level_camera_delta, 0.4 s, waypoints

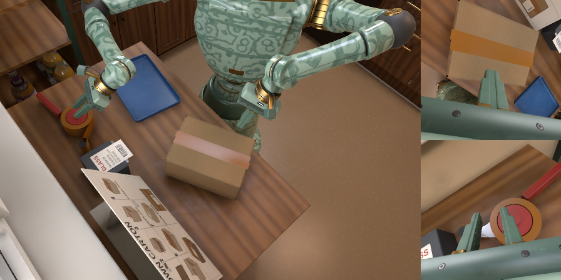R -353 923 641, -72 63 -31, -34 7 94, 30. L 168 806 544, -36 92 -17, -90 -30 31, 0. Base. Camera 1054, 8 86 51, 100 -9 0

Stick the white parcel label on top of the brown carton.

R557487478509446540500 L500500500 B500500500
